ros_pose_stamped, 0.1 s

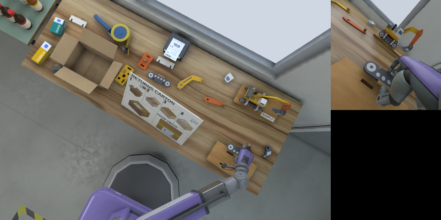R 583 -367 49, 5 -2 -100, 100 -8 5, 19, tips 16 21 106, 17 76 105, 7 33 72, -8 29 66, -17 31 58. Base. Camera 487 42 1416, 10 4 -99, 45 -89 1
pose: {position: {x: 0.5834, y: -0.3674, z: 0.0494}, orientation: {x: 0.734, y: 0.679, z: 0.012, w: 0.025}}
gripper: {position: 0.0189}
thumb: {thumb_x: 0.0164, thumb_y: 0.0206, thumb_z: 0.1058}
index: {index_x: 0.0169, index_y: 0.0759, index_z: 0.1051}
middle: {middle_x: 0.0065, middle_y: 0.0331, middle_z: 0.0722}
ring: {ring_x: -0.0079, ring_y: 0.0295, ring_z: 0.0655}
little: {little_x: -0.0174, little_y: 0.0312, little_z: 0.0584}
base: {forward: 0.0000, left: 0.0000, turn_left: 0.000}

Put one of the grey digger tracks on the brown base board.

pose: {position: {x: 0.5756, y: -0.3687, z: 0.0337}, orientation: {x: 0.743, y: 0.669, z: -0.008, w: -0.003}}
gripper: {position: 0.0038}
thumb: {thumb_x: 0.0165, thumb_y: 0.0239, thumb_z: 0.1048}
index: {index_x: 0.0175, index_y: 0.0711, index_z: 0.1039}
middle: {middle_x: 0.0065, middle_y: 0.0332, middle_z: 0.0722}
ring: {ring_x: -0.0082, ring_y: 0.0298, ring_z: 0.0640}
little: {little_x: -0.0167, little_y: 0.0313, little_z: 0.0594}
base: {forward: -0.0001, left: 0.0000, turn_left: 0.000}
